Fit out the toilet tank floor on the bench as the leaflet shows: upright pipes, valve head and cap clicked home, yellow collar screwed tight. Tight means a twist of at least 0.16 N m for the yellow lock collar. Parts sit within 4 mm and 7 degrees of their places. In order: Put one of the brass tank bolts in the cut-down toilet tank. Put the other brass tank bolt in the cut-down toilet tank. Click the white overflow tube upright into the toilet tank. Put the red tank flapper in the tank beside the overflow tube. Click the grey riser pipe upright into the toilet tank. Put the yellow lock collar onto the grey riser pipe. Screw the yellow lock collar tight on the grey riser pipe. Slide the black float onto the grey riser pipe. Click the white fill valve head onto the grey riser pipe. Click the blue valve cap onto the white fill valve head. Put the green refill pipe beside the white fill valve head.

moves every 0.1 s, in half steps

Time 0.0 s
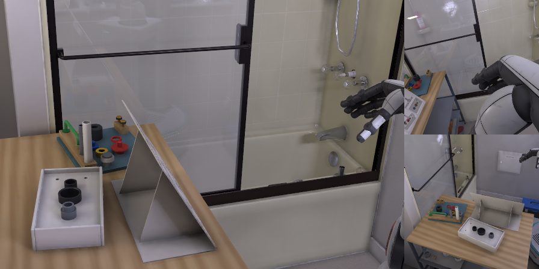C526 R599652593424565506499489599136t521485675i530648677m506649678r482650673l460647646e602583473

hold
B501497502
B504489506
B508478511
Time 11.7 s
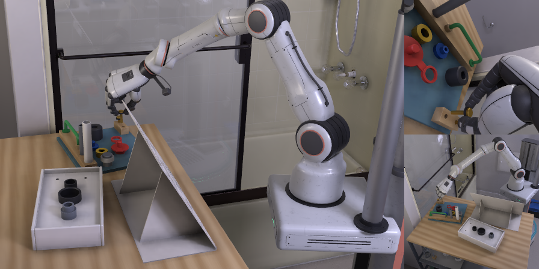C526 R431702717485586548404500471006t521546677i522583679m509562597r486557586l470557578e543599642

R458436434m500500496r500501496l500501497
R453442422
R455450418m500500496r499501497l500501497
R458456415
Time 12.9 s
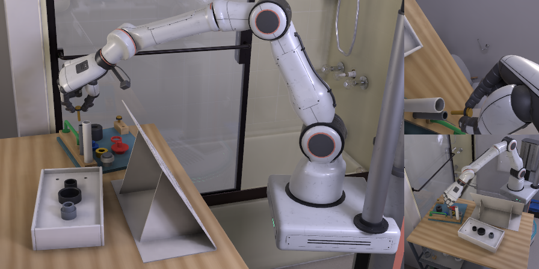C526 R405678660485586549404500471007t521546677i522583679m509564589r486561580l469559572e542593619

R477500399
R479508398
R483514399
R487524400
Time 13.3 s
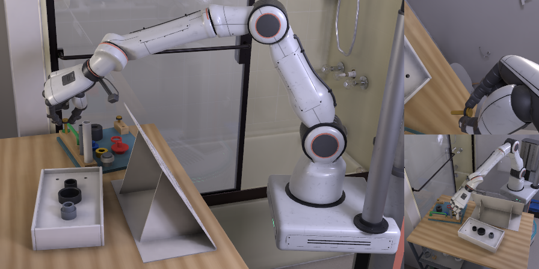C526 R400680637485586549404500471007t521546677i522583679m509564589r486561580l469559572e540594613

R491534406
R495550415
R498562427
R499562453
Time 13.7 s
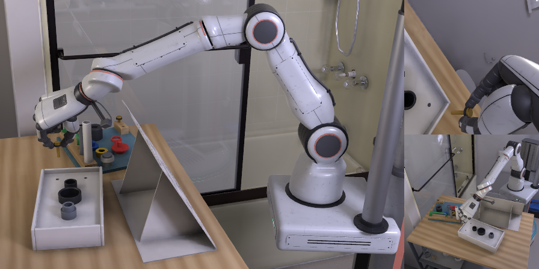C526 R399691618485586549404500471007t521546677i522583679m509564589r486561580l469559572e535597607

R503554477
R502542491
R503530497
R502514502t502513497i502487496
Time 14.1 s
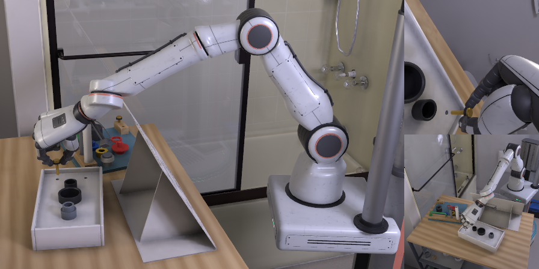C526 R399701615485586549404500471007t521546677i522583679m509564589r486561580l469559572e532599605

R502502502
hold
hold
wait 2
R501498504
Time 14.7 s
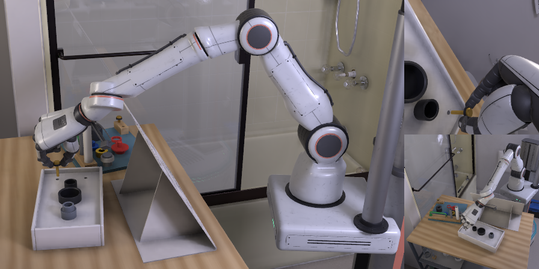C526 R399701615485586549404500471007t522546677i522583679m509564589r486561580l469559572e532599605

hold
hold
hold
R501502504
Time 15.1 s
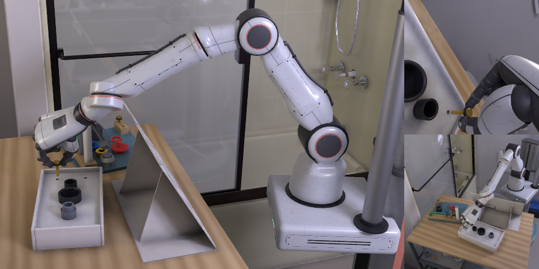C526 R399701615485586549404500471007t522546677i522583679m509564589r486561580l469559572e532599606

R499508506498500500500
R501512504
R502512502
R502510502
